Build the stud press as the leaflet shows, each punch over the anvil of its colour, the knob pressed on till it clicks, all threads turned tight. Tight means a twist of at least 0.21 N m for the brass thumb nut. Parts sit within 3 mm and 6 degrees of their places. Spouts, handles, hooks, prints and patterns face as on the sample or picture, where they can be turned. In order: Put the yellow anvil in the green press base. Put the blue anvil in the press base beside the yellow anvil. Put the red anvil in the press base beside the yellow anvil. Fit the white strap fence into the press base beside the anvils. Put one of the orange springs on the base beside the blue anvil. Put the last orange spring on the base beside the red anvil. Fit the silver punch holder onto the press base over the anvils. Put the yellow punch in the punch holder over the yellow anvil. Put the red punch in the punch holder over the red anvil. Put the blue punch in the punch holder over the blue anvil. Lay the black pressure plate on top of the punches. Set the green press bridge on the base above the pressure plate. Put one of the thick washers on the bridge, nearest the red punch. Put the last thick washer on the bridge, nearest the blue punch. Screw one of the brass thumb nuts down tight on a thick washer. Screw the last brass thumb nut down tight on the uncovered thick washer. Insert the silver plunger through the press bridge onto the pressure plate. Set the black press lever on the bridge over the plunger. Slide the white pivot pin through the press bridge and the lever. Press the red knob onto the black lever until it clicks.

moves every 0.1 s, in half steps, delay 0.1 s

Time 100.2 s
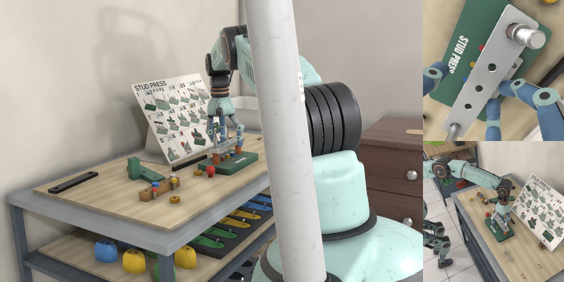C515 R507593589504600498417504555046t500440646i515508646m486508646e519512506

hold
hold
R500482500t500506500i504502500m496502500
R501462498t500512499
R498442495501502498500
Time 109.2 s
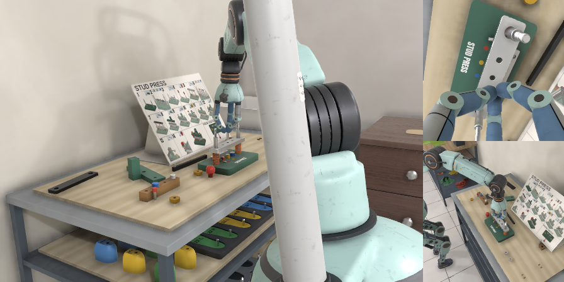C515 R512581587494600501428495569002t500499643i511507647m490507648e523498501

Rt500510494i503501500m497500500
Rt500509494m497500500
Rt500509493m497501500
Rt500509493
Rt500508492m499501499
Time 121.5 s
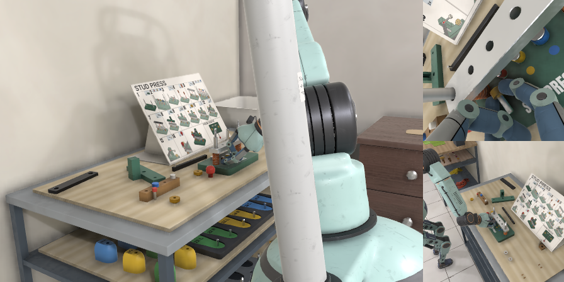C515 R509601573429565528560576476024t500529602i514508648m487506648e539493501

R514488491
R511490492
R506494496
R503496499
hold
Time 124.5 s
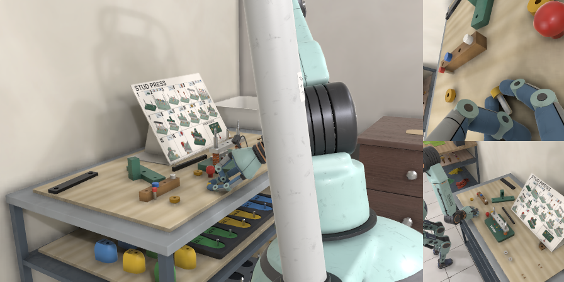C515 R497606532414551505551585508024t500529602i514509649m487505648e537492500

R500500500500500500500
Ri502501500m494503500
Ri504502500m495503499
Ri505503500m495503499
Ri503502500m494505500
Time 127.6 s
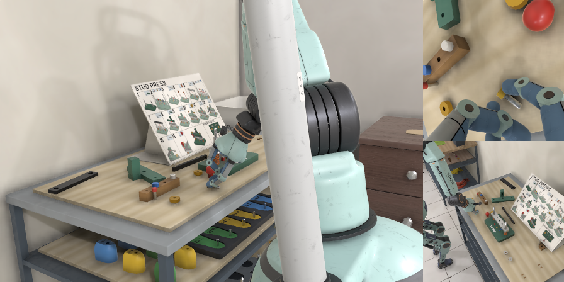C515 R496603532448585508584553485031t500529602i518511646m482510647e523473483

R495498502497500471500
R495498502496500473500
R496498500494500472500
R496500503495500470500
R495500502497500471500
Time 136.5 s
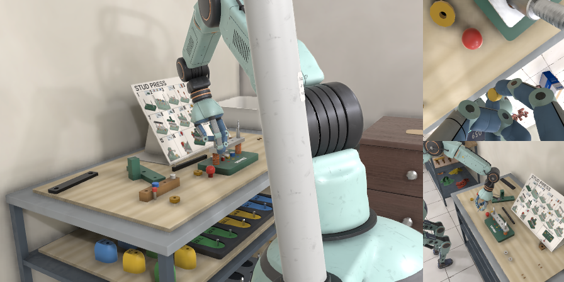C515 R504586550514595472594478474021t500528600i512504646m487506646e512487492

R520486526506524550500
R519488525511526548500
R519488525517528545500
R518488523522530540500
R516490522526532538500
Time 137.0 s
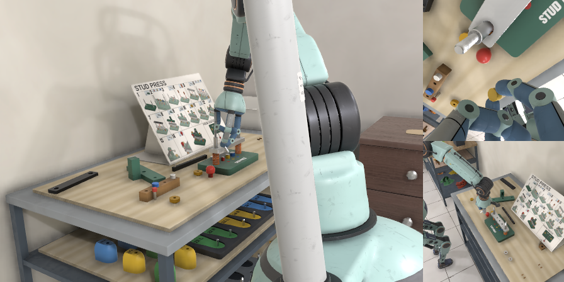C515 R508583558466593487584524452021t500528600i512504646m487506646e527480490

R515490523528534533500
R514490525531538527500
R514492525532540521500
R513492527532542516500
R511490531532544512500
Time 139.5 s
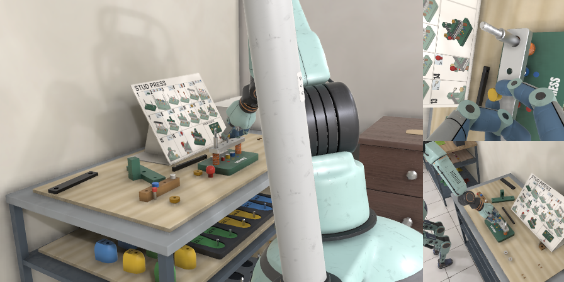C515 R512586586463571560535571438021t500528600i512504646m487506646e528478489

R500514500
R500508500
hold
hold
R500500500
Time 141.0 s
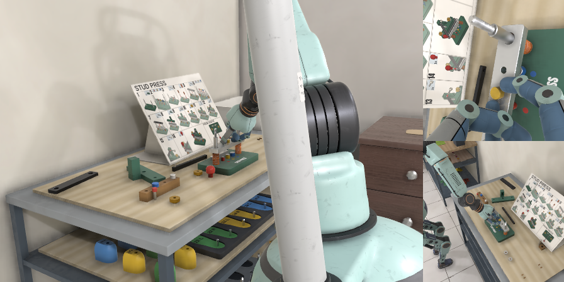C515 R512588586463571560535571438025t500528599i516506646m485507646e528479490

Rt500500502m501500501
Ri499502500m499501500
Rt500501502i502504499m497502499
R500498500i504505499m495503499
R505488496i505504499m495503499
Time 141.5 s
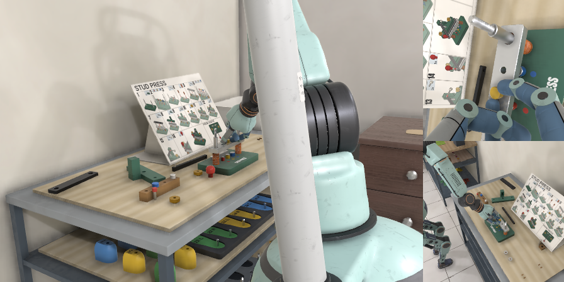C515 R512588586463571560535570438028t500529602i516508646m483509646e528479489

R508476484i506503499m498501500
R505478455496496500500i502500500m501500500
R497488427489490499500i499499501m502500501
R480498411481484497500i498499501
R464504407478482495500
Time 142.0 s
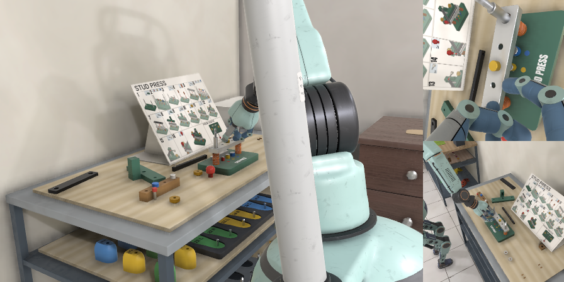C515 R510584569459576550541564435030t500529602i518509646m483510646e528471482

R454508409474480493500i499500500
R447510410471478490500
R444510413473478486500
R438512414475478483500
R436514418479478480500
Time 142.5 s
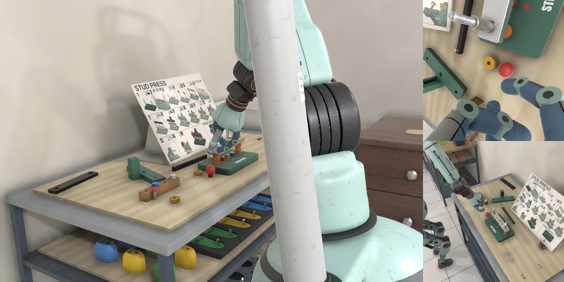C515 R496587547461589525558545432029t500529602i517509646m483509646e521465473

R434514419481480479500
R431514420487482477500
R428516421491484478500
R427518424495484479500
R424520429497486483500
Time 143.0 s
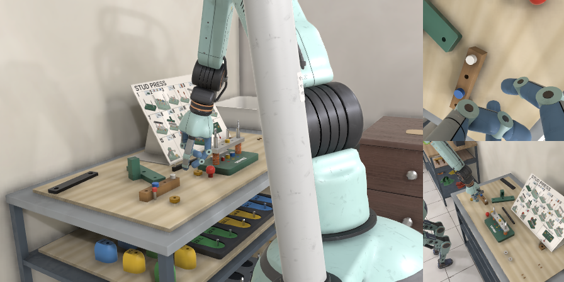C515 R478591525478597510576524440029t500529602i517509646m483509646e510463465

R421520439498488486500
R422522451500490487500
R435520473
R455514495
R479508502500500500500
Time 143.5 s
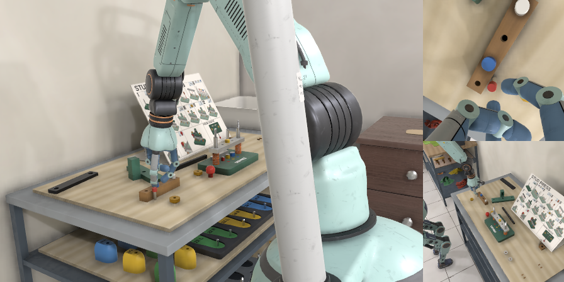C515 R459597515486599509582517445029t500529602i517509646m483509646e499467463

hold
hold
hold
R499508502
R499516502
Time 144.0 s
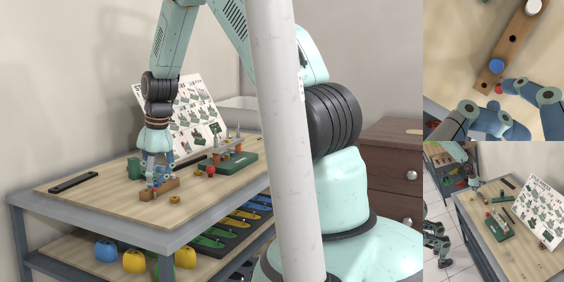C515 R459598515486599510582517445029t500529602i517509646m483509646e499467463

R499518502497498501500
R500514500
R502508501
hold
R500500500
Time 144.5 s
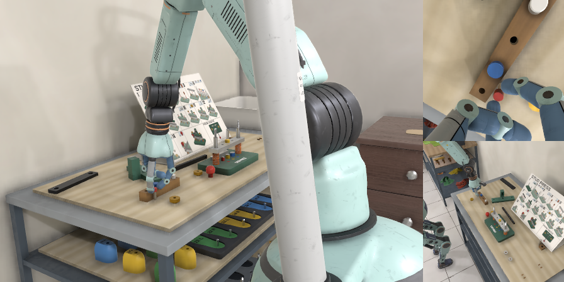C515 R459601515486599508583516446029t500529602i517509646m483509646e498469465

hold
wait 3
R500502500
hold
hold
hold
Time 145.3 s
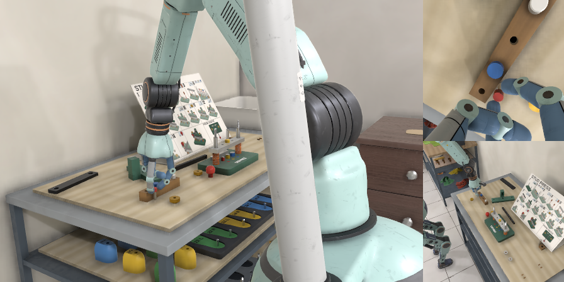C515 R459601515486599508583516446029t500529602i517509646m483509646e498469465

hold
Ri493497501m506496501
Ri491495498m509495498
Ri490495497m510494497
Ri488493494m512493494
Ri486494492m514494492
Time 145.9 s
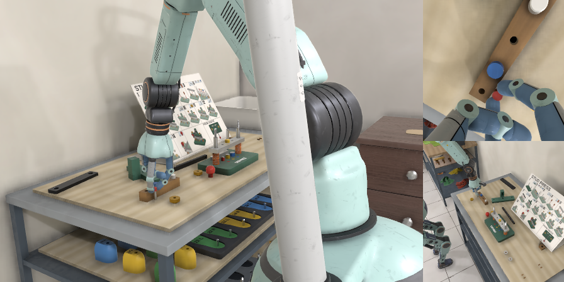C515 R459601515486599508583516446022t500529602i513506647m488506647e498469465

hold
Ri487497493m513497493
Ri487499494m513499494
hold
hold
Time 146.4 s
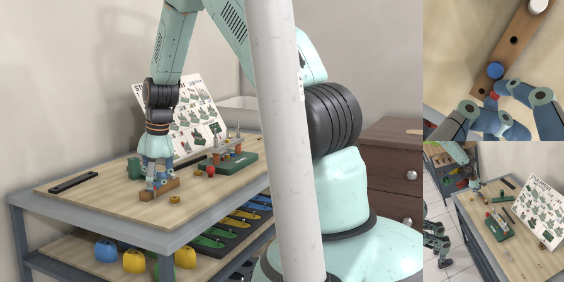C515 R459601515486599508583516446019t500529602i512503645m488503645e498469465

hold
hold
R500484500
R500470500
R500464500
R500470500
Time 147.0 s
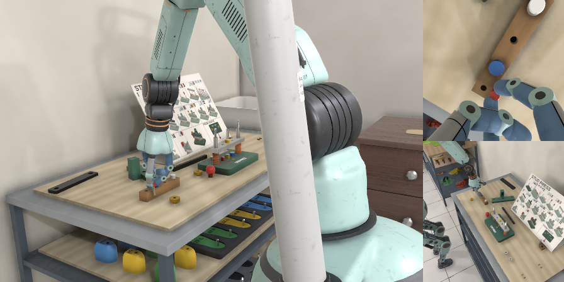C515 R459597515486599508582516446020t500529602i512503645m488503645e499467463

R499482502
hold
hold
hold
R516490508500498500500
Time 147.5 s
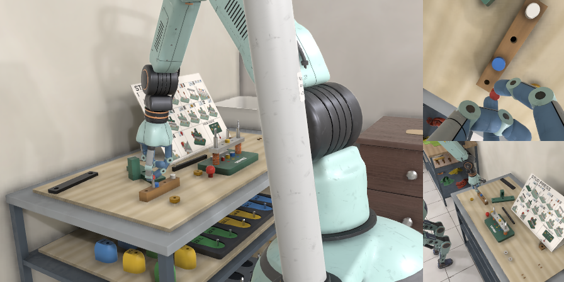C515 R458593515486599508582516446019t500529602i512503645m488503645e500466462

R532482521500496500500
R551478535500488500500
R567480545499478497500
R576480553499470497500
R579482556499464497500
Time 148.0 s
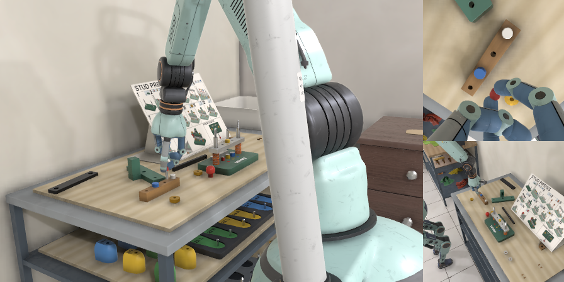C515 R473588525486599505590515459020t500529602i512503645m488503645e507464465

R578482558499460497500
R577484560500456500500
R574486561502454501500
R574488565502454501500
R571488568501454503500
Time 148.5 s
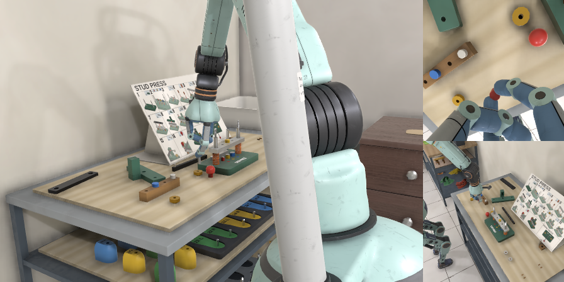C515 R495584541484599499599516498019t500529602i512503645m488503645e516467474

R569488571502452505500
R565488574504452506500
R559490578504454506500
R546494585504456506500
R532496591505458507500
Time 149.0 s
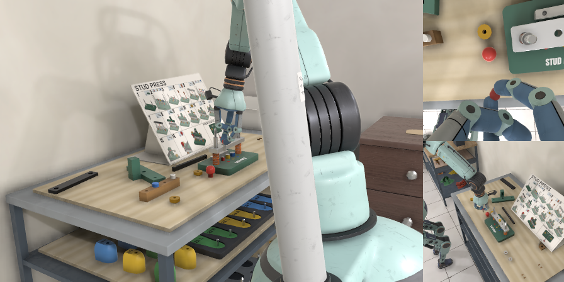C515 R511581562480598493589522541020t500529602i512503645m488503645e525479489

R506502589505466507500
R481504580504474506500
R469506556503484504500
R469506534
R482502513
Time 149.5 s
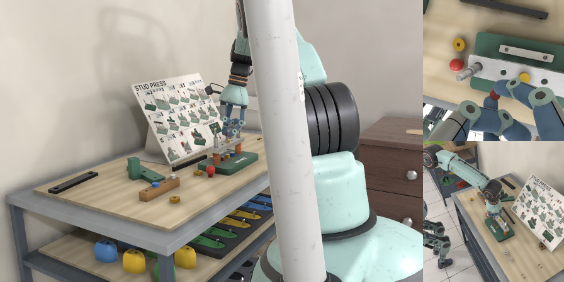C515 R509582579477597490577524559019t500529602i512503645m488503645e526497502

R494500504502500501500
hold
hold
R500504504495502502500
R500508504488502501500
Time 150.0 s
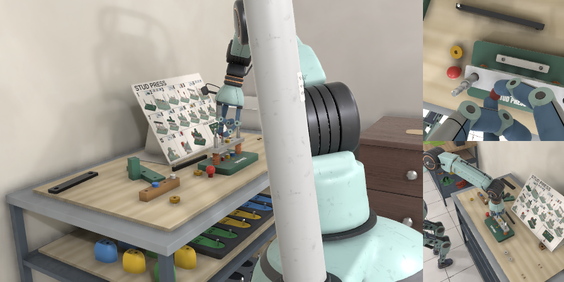C515 R507582580476597489577525558020t500529602i512503645m488503645e526499503

R500512504
R499512502497500501500
R498514499
R500518500
R500518500
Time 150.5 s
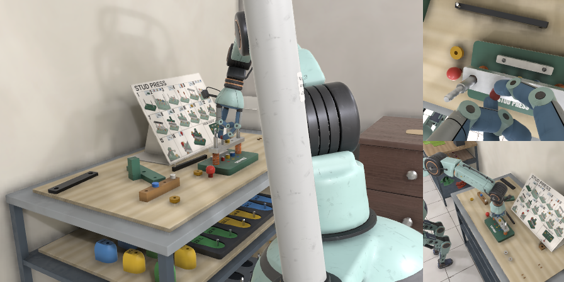C515 R507586581476596486577528557019t500529602i512503645m488503645e527504505

R500516500
hold
hold
hold
Rt500499499i506504499m494504499
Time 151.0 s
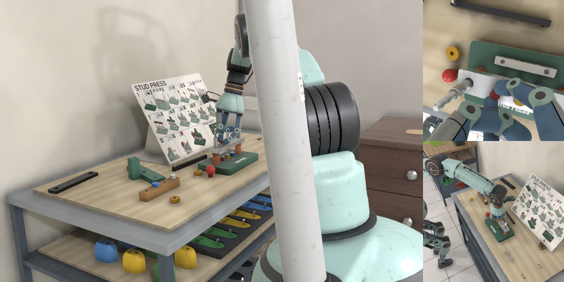C515 R507588581476596486577528557020t500529602i512503645m488503645e527505505

hold
Rt500499500i506503499m494503499
Rt500500502i505503501m495503501
Rt500500501i500502502m500502502
Rt500500498i498502502m502502502
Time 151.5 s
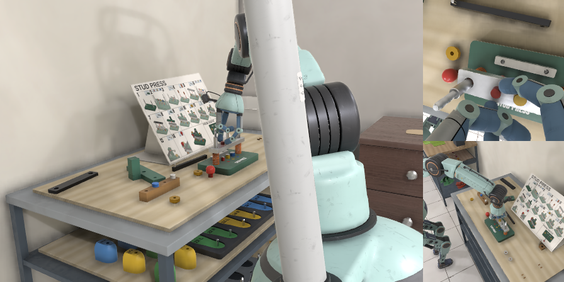C515 R507588581476596486577528557029t500528602i519507645m482507645e527505505

Ri497501501m503501501
Rt500500497
Rt500500499i498500500
hold
Rt500500501
hold
R500498500t500500502
R500482500t500500502
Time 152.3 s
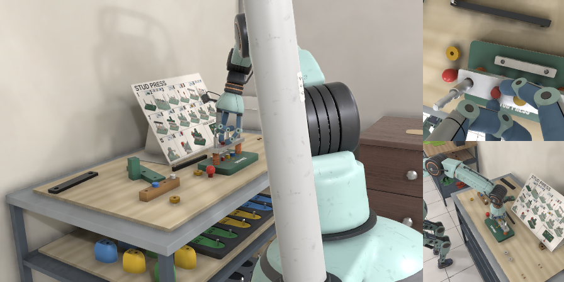C515 R507588581476596486577528557026t500528600i515508646m484508646e527505505

R498462499t500500502
R491440491501500498500
R482424477501500494500
R466428458500500491500
R450444440501500489500
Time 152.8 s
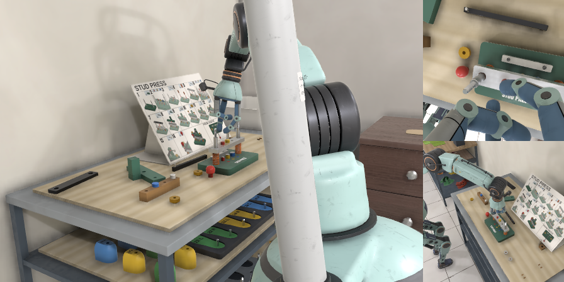C515 R504574577479597486578525557026t500528602i515508646m484508646e523493499

R441470427502500487500
R437490421502500487500
R434508419502498487500
R436518422504498488500
R438528423505496489500
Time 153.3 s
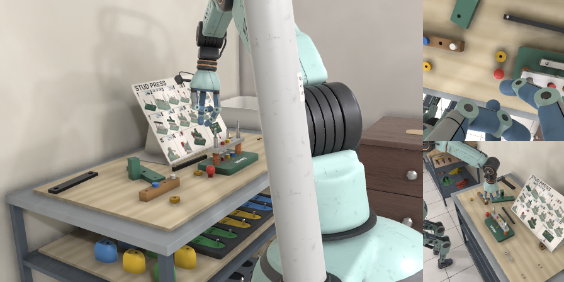C515 R486571555491599489580513558026t500528602i515508646m484508646e512476483

R438534423507494490500
R439540426506494492500
R443542428505494494500
R443548428507494495500
R445554431508494497500
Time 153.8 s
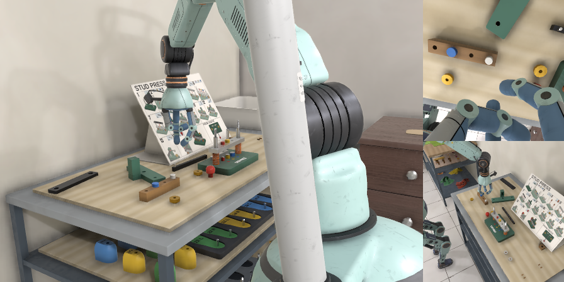C515 R471580537499600495578504563026t500528602i515508646m484508646e503471472

R449558438505494498500
R457558449504494497500
R471552465503496499500
R486540479
R495520493
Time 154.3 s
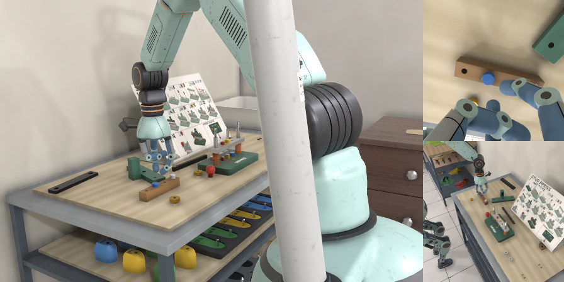C515 R459596523501600500575499567026t500528602i515508646m484508646e495474470

hold
R500500500
hold
Rt500488521i502501500m499501500
Rt500452543i505503500m496503500
Rt500455537
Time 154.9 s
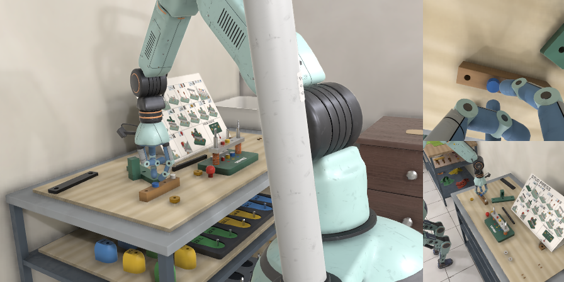C515 R459597523501600500575500566023t500523614i516509646m484509646e495474470

Rt500463522
Rt500484507
hold
hold
hold
R500502500
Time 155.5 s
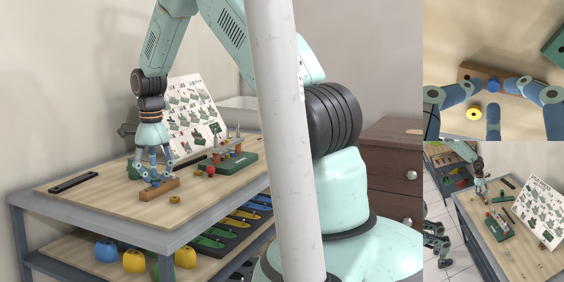C515 R459597523501600500575500566030t500477647i520511646m480511646e495474470

R500510500502500501500
R503518499503500504500
R503520499503500504500
R500516500503500504500
R498510499
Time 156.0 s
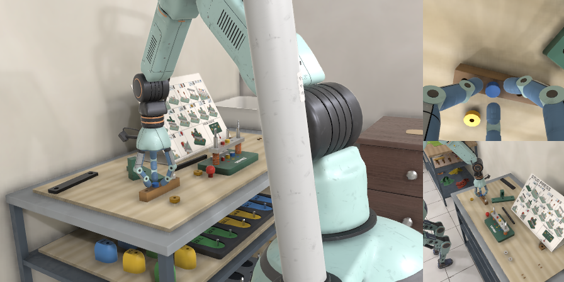C515 R459601523498600502575500567030t500477647i520511646m480511646e495475471

hold
hold
Rt500505500i496498500m504498500
R500504500
Rt500505500
Rt500505500i496498500m504498500
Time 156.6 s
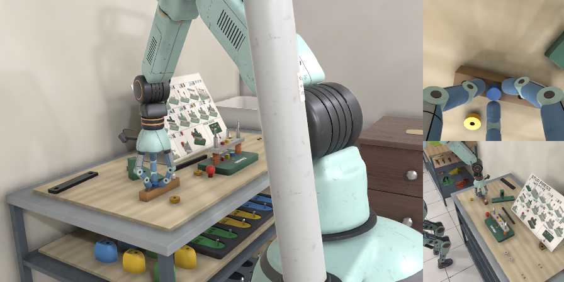C515 R459601522498600502575501567022t500481647i516509646m484509646e495475471

Rt500505500i496498500m504498500
Rt500505500i496498500m504498500
Rt500505500i496498500m502499500
R502502501t500503498i497498498m503498498
R500488500t500508496i491495495m510494495
R500472500500500500500t500512494i485491491m516491491
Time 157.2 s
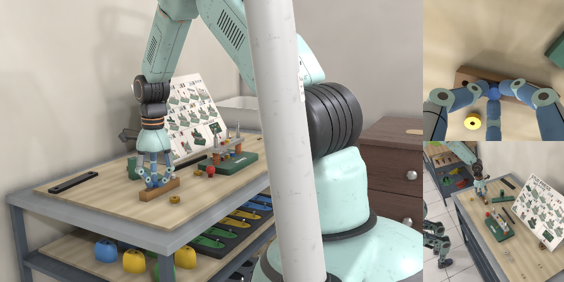C515 R459600522498600502575501566015t500485647i514508647m486508646e495474470

R500464500t500512493i484491490m516491490
R500468500t500512494
R500480500m515491491
hold
hold
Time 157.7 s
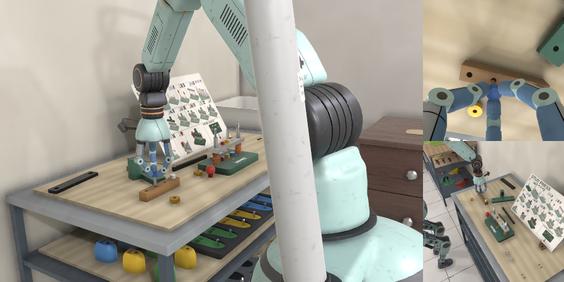C515 R459594522498600502575501566013t500486646i513507646m487507646e497471468

hold
R510484512
R520464526
R534448544502502501500
R546442560502504501500
